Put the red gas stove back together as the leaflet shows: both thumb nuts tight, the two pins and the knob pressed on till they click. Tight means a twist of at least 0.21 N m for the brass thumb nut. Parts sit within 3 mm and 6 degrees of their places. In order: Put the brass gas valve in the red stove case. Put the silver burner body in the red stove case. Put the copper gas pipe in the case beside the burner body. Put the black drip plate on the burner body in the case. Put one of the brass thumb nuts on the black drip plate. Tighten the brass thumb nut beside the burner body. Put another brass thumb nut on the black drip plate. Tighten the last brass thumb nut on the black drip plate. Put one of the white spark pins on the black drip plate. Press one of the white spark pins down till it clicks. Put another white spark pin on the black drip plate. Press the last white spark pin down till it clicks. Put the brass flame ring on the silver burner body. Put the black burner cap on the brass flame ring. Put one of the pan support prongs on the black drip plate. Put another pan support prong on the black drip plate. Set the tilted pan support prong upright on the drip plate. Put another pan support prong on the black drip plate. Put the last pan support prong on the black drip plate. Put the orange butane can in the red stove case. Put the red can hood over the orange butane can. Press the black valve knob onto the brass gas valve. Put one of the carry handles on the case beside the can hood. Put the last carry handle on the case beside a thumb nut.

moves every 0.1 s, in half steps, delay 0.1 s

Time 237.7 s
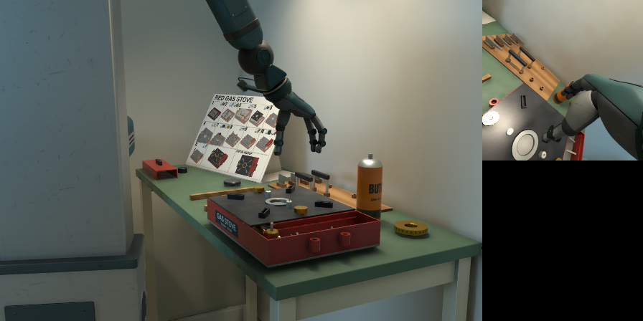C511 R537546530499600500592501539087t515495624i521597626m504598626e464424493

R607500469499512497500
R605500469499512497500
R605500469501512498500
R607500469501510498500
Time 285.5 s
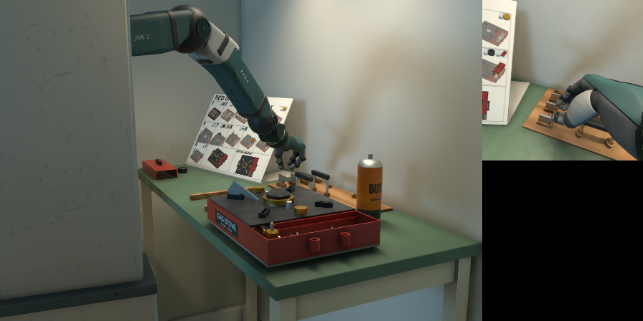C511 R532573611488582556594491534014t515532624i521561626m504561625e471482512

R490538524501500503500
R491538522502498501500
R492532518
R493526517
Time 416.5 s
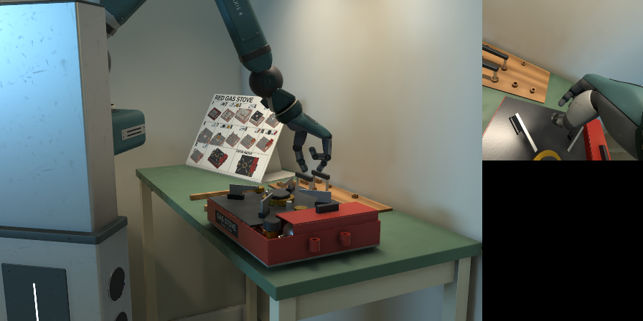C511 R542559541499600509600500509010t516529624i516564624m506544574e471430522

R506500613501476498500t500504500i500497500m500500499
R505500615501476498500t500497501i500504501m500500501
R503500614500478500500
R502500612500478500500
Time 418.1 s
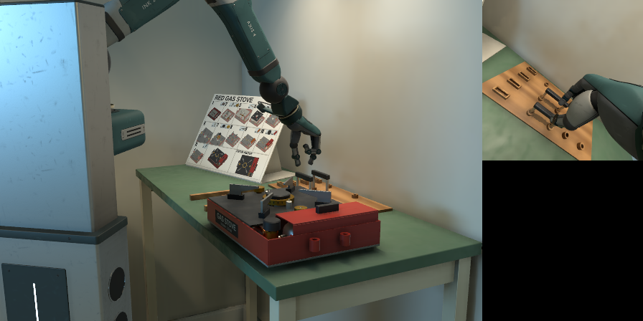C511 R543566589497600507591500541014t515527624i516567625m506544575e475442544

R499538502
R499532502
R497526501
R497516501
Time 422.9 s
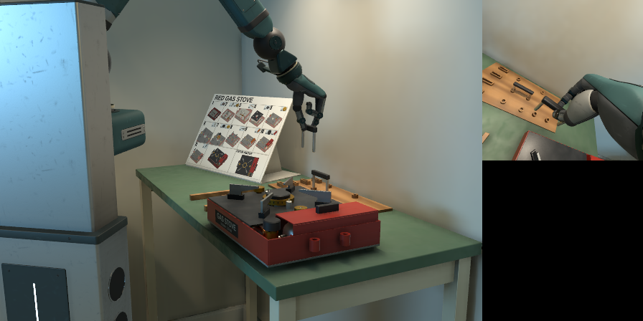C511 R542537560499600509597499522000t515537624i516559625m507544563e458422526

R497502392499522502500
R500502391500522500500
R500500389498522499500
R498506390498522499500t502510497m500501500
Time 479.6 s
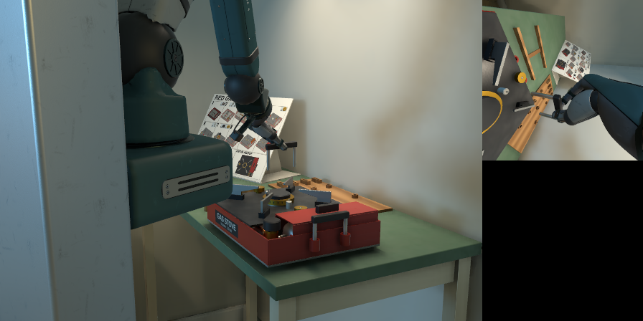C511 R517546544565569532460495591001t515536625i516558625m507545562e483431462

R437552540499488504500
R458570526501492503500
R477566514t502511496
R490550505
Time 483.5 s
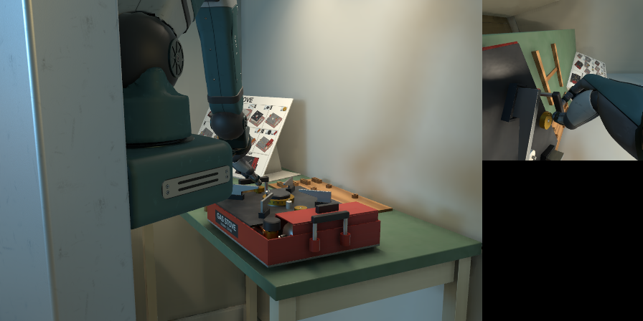C511 R507570553557577529457497590007t515533623i515566625m507544566e483448477

Rt501491502i500499500m500501504
R499500496t501491502m500500502
R499484496m499500502
R499468496t502493502m499500502
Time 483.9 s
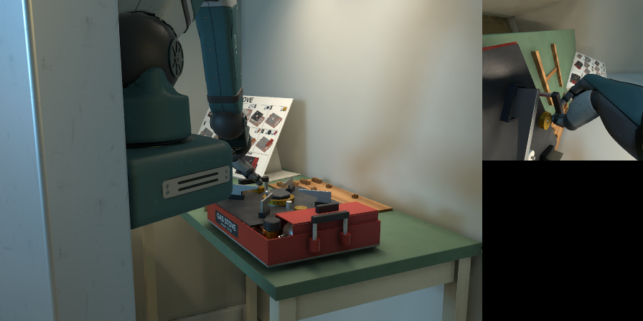C511 R507569552557577529457498590014t514525625i515565625m506544572e483446476

R500458500t501500500m500500502
R500464500t500505499
R500480500
R502492501m500500501
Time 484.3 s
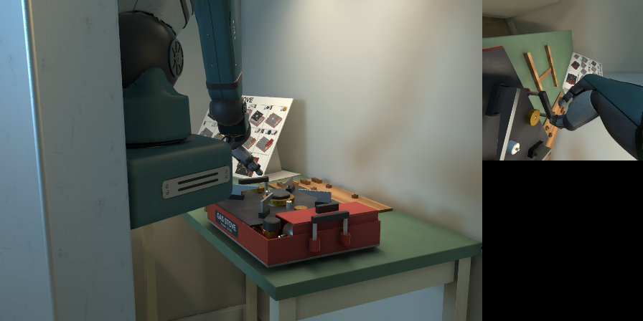C511 R507562552557577529457498590014t515526625i515565625m506544573e482442473

Rt500502500
hold
R500498500t500494500i500507500
R500482500t500481500i500518500
R500460500t500472500i500528500
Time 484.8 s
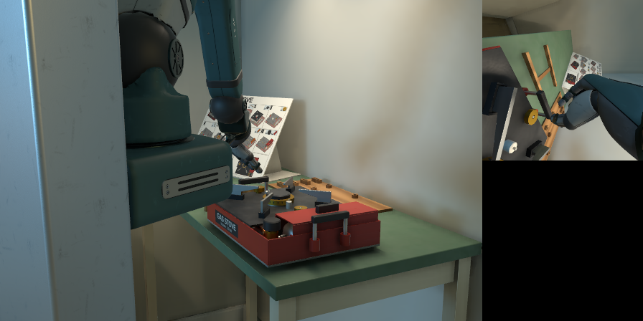C511 R507561552557577529457498590013t515527624i515566625m506544574e482441472

R501440498
R501432498
R500442500
R500458500
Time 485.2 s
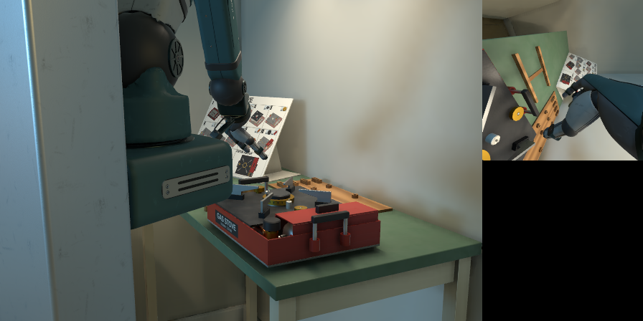C511 R507550552557577529457498590053t515501625i515594626m506544574e480434466

R502476501
hold
hold
hold
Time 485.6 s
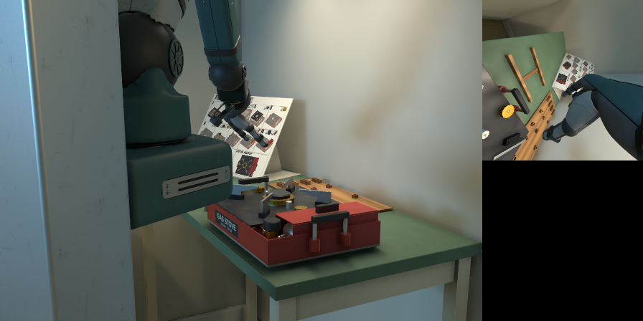C511 R507544552557577529457498590055t515499624i515594625m506544574e480430462

hold
hold
hold
hold
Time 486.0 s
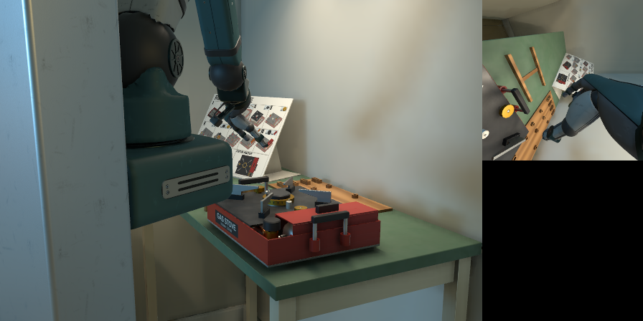C511 R507544552557577529457498590055t515499624i515594625m506544574e480430462

hold
hold
hold
hold
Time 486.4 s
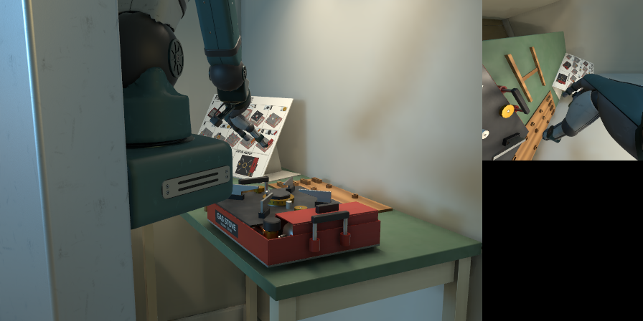C511 R507544552557577529457498590055t515499624i515594625m506544574e480430462

done
